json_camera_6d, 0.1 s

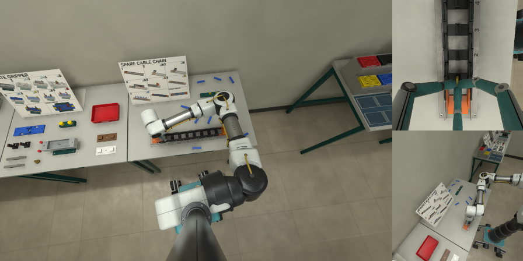R -215 42 1112, 4 35 93, -39 87 -31, 0, tips 0 -8 198, 6 3 198, -4 2 198. Base. Camera 1096, 0 -36 -93
{"arm": {"position": [-0.215, 0.042, 1.112], "rotation": [0.920, 0.350, -0.175, -0.389, 0.868, -0.309], "gripper": 0.000, "thumb": [0.000, -0.008, 0.198], "index": [0.006, 0.003, 0.198], "middle": [-0.004, 0.002, 0.198]}, "base": [0.000, 0.000, 0.000]}

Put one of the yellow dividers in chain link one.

{"arm": {"position": [-0.216, 0.045, 1.113], "rotation": [0.917, 0.336, -0.214, -0.387, 0.880, -0.276], "gripper": 0.000, "thumb": [0.000, -0.002, 0.196], "index": [-0.001, -0.003, 0.195], "middle": [0.003, -0.001, 0.195]}, "base": [0.000, 0.000, 0.000]}
